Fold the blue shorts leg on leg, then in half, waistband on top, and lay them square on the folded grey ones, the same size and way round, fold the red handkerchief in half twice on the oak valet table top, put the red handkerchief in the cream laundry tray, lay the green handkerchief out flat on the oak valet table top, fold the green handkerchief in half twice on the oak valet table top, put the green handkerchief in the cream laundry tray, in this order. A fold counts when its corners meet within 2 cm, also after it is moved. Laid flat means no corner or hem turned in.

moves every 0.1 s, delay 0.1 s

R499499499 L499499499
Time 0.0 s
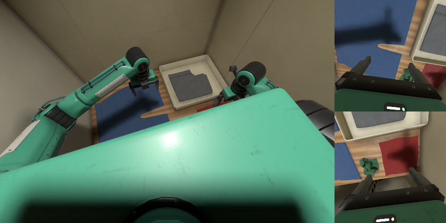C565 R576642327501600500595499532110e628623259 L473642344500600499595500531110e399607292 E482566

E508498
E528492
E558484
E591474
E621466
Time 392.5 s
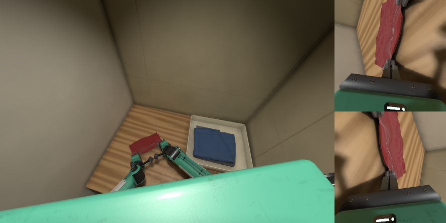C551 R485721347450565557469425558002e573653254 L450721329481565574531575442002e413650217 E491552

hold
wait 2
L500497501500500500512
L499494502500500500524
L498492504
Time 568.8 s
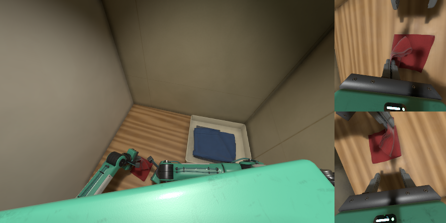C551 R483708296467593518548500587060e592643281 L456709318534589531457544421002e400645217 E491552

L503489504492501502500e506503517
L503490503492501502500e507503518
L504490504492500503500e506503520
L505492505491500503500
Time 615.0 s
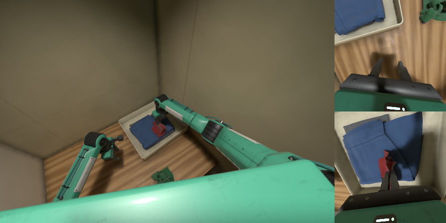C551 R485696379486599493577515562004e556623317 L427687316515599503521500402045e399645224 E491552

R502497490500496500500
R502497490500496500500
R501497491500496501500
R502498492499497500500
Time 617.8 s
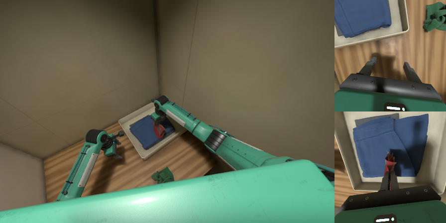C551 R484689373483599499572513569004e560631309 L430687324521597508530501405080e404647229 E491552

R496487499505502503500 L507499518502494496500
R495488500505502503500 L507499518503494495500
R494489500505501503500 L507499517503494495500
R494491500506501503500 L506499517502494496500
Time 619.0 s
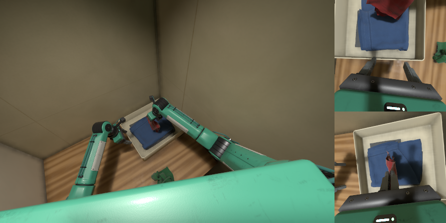C551 R475678375469592525574507566004e564636302 L437690347536590523552501415080e416650242 E491552

R492496500505501503500 L505503512501496497500
R494497500504501502500 L503503509501497498500
R496498500503501502500 L503503506501498498500
R498498500 L502501503
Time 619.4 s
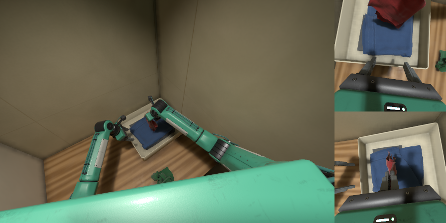C551 R472677375466589531575506566004e564636301 L439691351539588526557500418080e418650244 E491552

L501499500501499500500
hold
hold
hold
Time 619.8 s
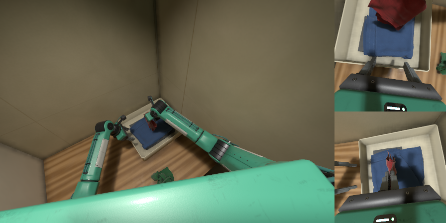C551 R472676376465588533575506565004e564637301 L439692352539588528558500418080e419650244 E491552

R501500499
R501501499
R501503499501500500500
R502505500
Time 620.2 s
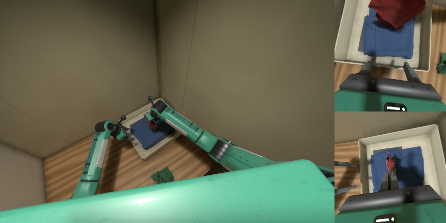C551 R472677376465588533575505565004e564637301 L439692352539588528558500418080e419650244 E491552

R502507500
R503507500
R504507499
R505506499
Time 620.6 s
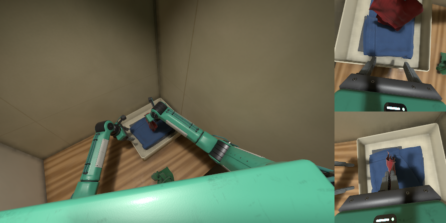C551 R473680376465588533575505565004e564637300 L439692352539588528558500418080e419650244 E491552

R506506498
R507505498
R507505497
R506505496
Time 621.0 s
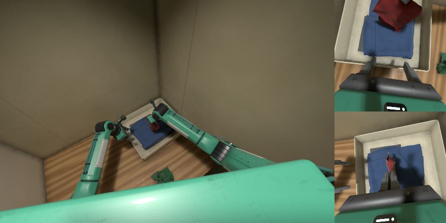C551 R475683376465588533575505565004e566638299 L439692352539588528558500418080e419650244 E491552

R505505496
R505504496
R505504496
R504503496
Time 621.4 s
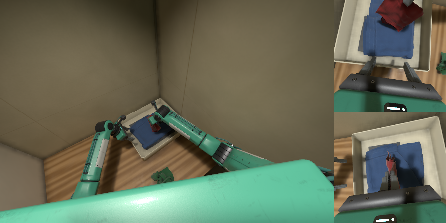C551 R477685375465588533575505565004e568639297 L439692352539588528558500418080e419650244 E491552

R503502496
hold
hold
hold
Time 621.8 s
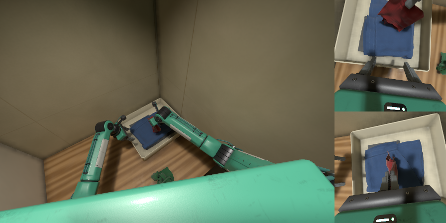C551 R478686374465588533575505565004e569639296 L439692352539588528558500418080e419650244 E491552

hold
hold
hold
R501500500
R501502501499501499500
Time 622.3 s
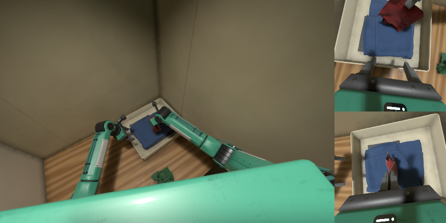C551 R478686374465588533575505565004e569639296 L439692352539588528558500418080e419650244 E491552

R501504501498501499500
R501505501497501499500
R501505501497501498500
R501505502497501498500
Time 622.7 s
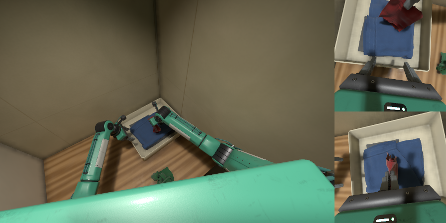C551 R478688374467589531576506564004e567639297 L439692352539588528558500418080e419650244 E491552

R501506502497501498500
R501506502497502498500
R501504502
R501504501498501499500
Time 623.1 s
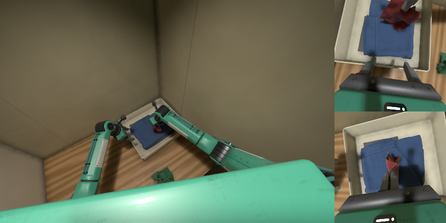C551 R478691376470591528578506562004e564638299 L439692352539588528558500418080e419650244 E491552

R501503501498501499500
R501502500
hold
hold
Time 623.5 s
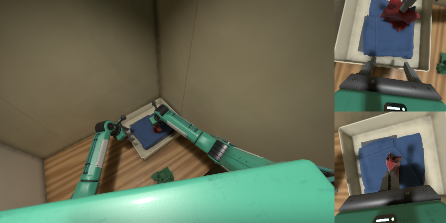C551 R478693376472592526579507561004e563637300 L439692352539588528558500418080e419650244 E491552

hold
hold
R502500500499501500500
R503502501499502500500
R504503501499502500500
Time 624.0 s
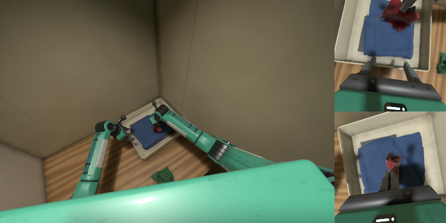C551 R479693377472593525579507560004e563637300 L439692352539588528558500418080e419650244 E491552

R506504501498503500500
R507505502498504501500
R507505502498504501500
R506505502498504500500
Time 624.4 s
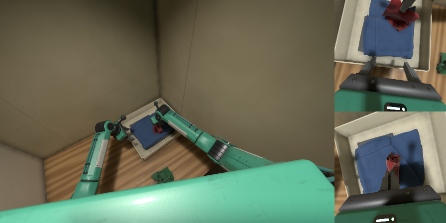C551 R481696378473593524582510556004e563637300 L439692352539588528558500418080e419650244 E491552

R506504502499504500500
R506505502499504500500
R507505502498504500500
R506504502498504500500
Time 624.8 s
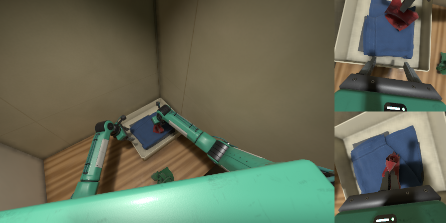C551 R483698379474594523585511551004e562637300 L439692352539588528558500418080e419650244 E491552

R505503502499503500500
R504503501499503500500
R503502500
hold
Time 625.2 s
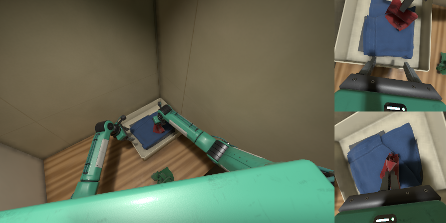C551 R485700380475594523587512548004e562637300 L439692352539588528558500418080e419650244 E491552

hold
hold
R502500499499501501500
R503501500499503501500
R504502500498504500500
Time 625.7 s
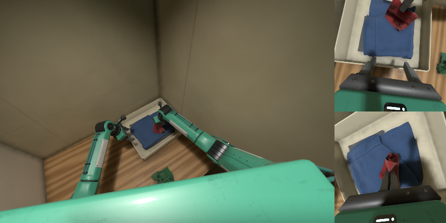C551 R486700380475594522588513546004e562638300 L439692352539588528558500418080e419650244 E491552

R503502500498505500500
R504502500498505500500
R504503500498505500500
R505503500497505500500
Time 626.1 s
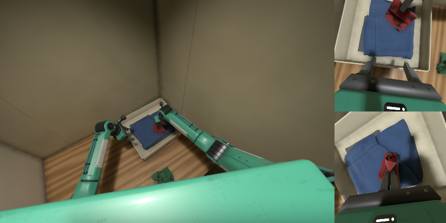C551 R487702380477595521591514539004e561638300 L439692352539588528558500418080e419650244 E491552

R505503500497506500500
R505504500497506500500
R504504500498506500500
R505503500498506500500
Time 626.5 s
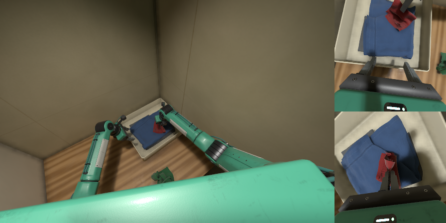C551 R489704381478596519594515531004e560637300 L439692352539588528558500418080e419650244 E491552

R505503499497505500500
R505504499497505501500
R505504500497505501500
R506504500497505501500
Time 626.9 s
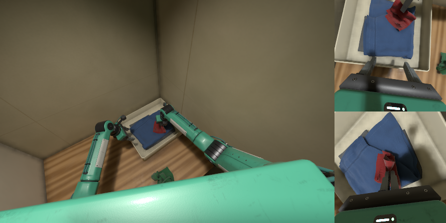C551 R490705381479596517596517524004e559637300 L439692352539588528558500418080e419650244 E491552

R505503500496505501500
R505503499496505501500
R505503499497505500500
R505503499497504500500
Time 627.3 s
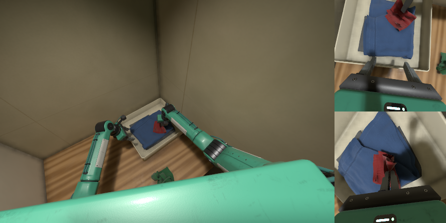C551 R493708381479597513597519515004e558637300 L439692352539588528558500418080e419650244 E491552

R504502499497504501500
R504502499498503501500
R503502498499502500500
R502500499499501500500
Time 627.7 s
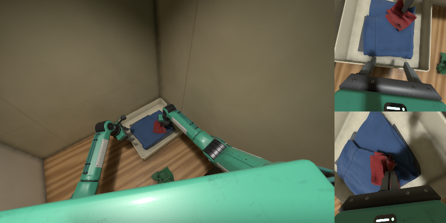C551 R494709381479597510597520510004e558637300 L439692352539588528558500418080e419650244 E491552

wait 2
R500499499
hold
R499498499502498500500
R498497499503496500500
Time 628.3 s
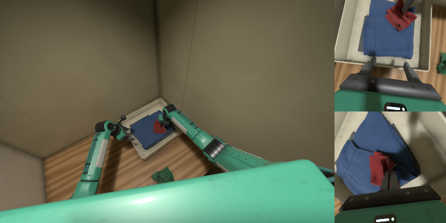C551 R494709381479597510597520509004e557637301 L439692352539588528558500418080e419650244 E491552

R497495498504494500500
R495494498504493500500
R494493499505492499500
R494492499505491499500
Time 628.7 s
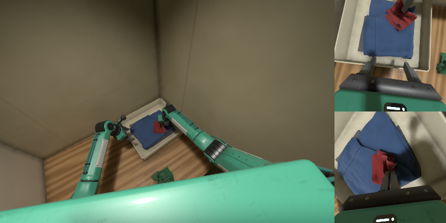C551 R492707381478597513596520518004e559637300 L439692352539588528558500418080e419650244 E491552

R494492498506491500500
R494492497506492500500
R495491497505492500500
R494490497505491499500
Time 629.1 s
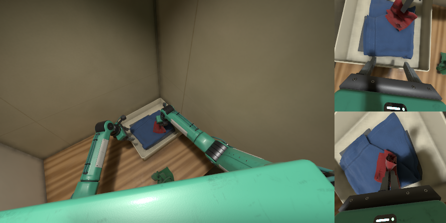C551 R490705380477596518593517531004e560638299 L439692352539588528558500418080e419650244 E491552

R493489497505491499500
R493489497505491500500
R493488496505492500500
R493488495504492500500
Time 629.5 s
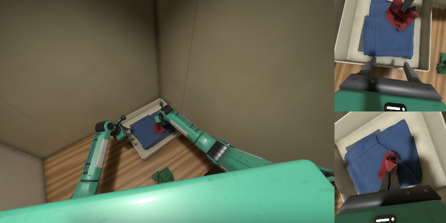C551 R486700379475594522588513546004e563638299 L439692352539588528558500418080e419650244 E491552

R492487495504493500500
R492487495503493499500
R492487494503494499500
R492486495503494500500
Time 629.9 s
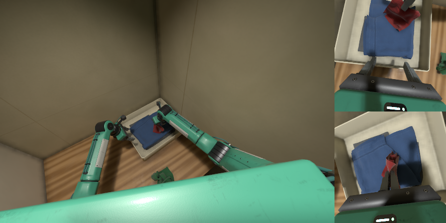C551 R483696378473593524584510554004e563638299 L439692352539588528558500418080e419650244 E491552

R493486494503495500500
R493485494503495501500
R494486494504497502500
R495486494505499504500
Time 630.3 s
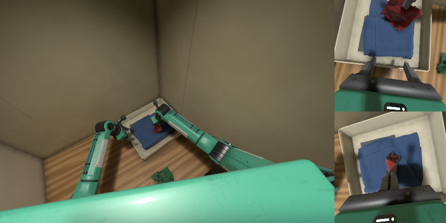C551 R480690376471592527579507561004e564638299 L439692352539588528558500418080e419650244 E491552

R494487492506500505500
R493490490505501504500
R493495489503501503500
R493498491
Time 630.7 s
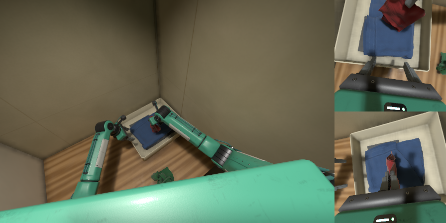C551 R477685373466588533578507562004e567640295 L439692352539588528558500418080e419650244 E491552

R494501492
R495501494
hold
hold
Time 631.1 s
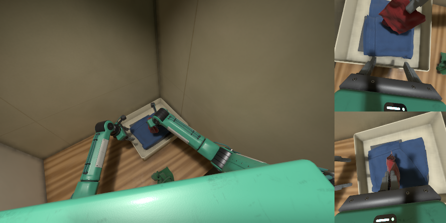C551 R474685370465587534579507561004e566641293 L439692352539588528558500418080e419650244 E491552

hold
hold
hold
hold
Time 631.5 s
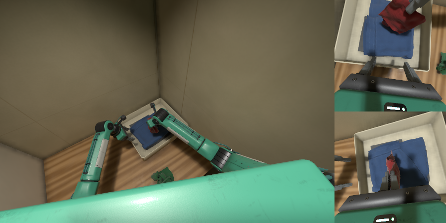C551 R474685370465587534579507561004e566641293 L439692352539588528558500418080e419650244 E491552

hold
hold
hold
hold
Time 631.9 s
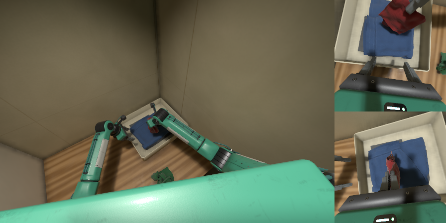C551 R474685370465587534579507561004e566641293 L439692352539588528558500418080e419650244 E491552

R501501499500500499500
R502504499499499499500
R502506500498499499500
R503507501498500499500
R503507501497500498500
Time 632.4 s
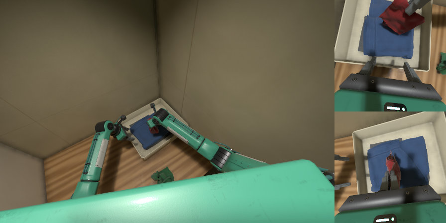C551 R475687370466588532578507562004e565641294 L439692352539588528558500418080e419650244 E491552

R503508502497500497500
R503508503497500497500
R503508503497500497500
R504507504497500497500e496494510
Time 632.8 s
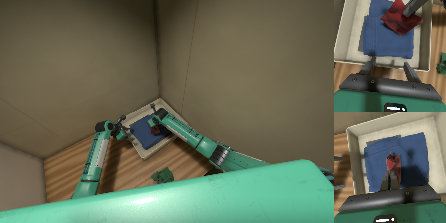C551 R476691371469591529578507562004e563640296 L439692352539588528558500418080e419650244 E491552

R505507504497501498500
R506507503497503499500
R506506502498504500500
R507506502498505500500
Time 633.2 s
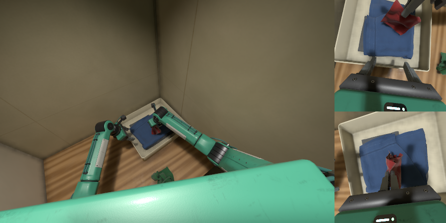C551 R477695373473593525580508559004e562639298 L439692352539588528558500418080e419650244 E491552

R507506503498505501500
R507506503498505501500
R507506503498505500500
R506505503499505500500
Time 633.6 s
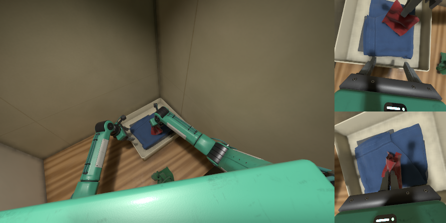C551 R480697375473593524584510554004e562639298 L439691352539588528558500418080e419650244 E491552

R505503503499504500500
R505503502499503500500
R504501501499502501500
R502500500
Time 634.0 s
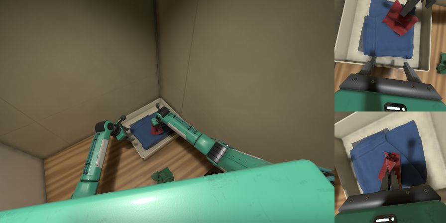C551 R482700376475594523587511548004e561639298 L439692352539588528558500418080e419650244 E491552

hold
hold
hold
R502500499499502500500
R503501500499503500500
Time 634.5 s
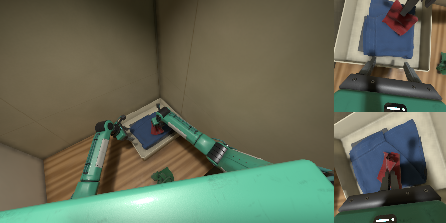C551 R482700376475594523587512547004e561639298 L439691352539588528558500418080e419650244 E491552

R504503500498504500500
R505504500497505500500
R506504500497506500500
R506504500497507500500
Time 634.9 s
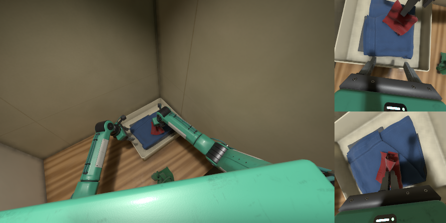C551 R484702377476595521591514540004e560639298 L439692352539588528558500418080e419650244 E491552

R506504500497507500500
R506504500497507500500
R506504500497506499500
R506504500496506500500
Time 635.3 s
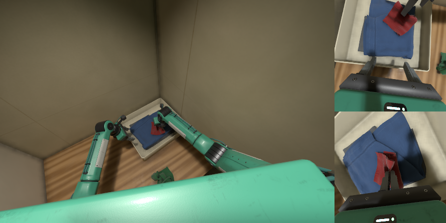C551 R486704377478596519594515531004e559639297 L439691352539588528558500418080e419650244 E491552

R506503500496507500500
R506504500497507500500
R505504500497506501500
R506504499496506501500
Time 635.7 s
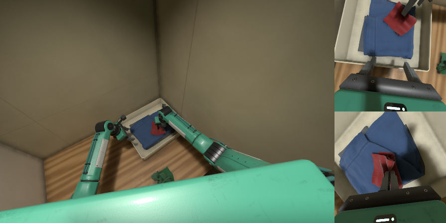C551 R488706378480597516596516522004e558639298 L439692352539588528558500418080e419650244 E491552

R506503499496506501500
R505503500497506501500
R505503500497506501500
R504502500497505501500
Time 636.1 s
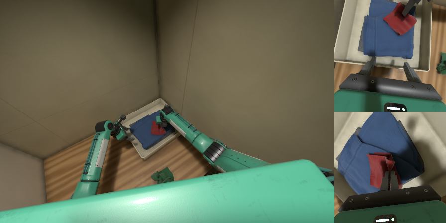C551 R491708378480597512598519511004e557638298 L439692352539588528558500418080e419650244 E491552

R504501500498504500500
R503501500499503500500
hold
hold
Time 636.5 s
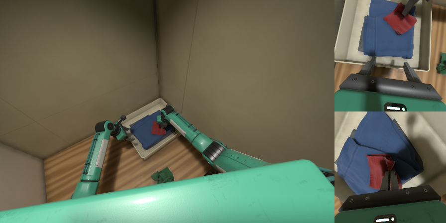C551 R492709378480597511598519506004e557638298 L439691352539588528558500418080e419650244 E491552

hold
R502499499
R503500499499501501500
R504501499498502501500
R505501499
R505501499499502501500
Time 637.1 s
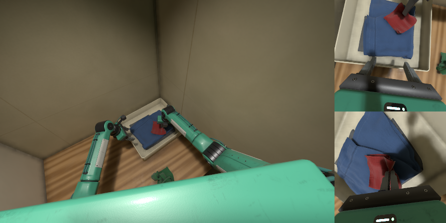C551 R493709378479597510598520504004e557638298 L439691352539588528558500418080e419650244 E491552

R505501499499502501500
R504501499498502501500
R504501499499502501500
R503500499499502500500
